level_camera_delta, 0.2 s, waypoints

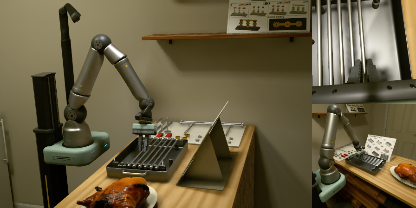R -89 631 1765, -11 91 -41, -96 1 28, 14. Base. Camera 690, -1 23 97, 100 4 0

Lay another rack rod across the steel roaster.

R501474501
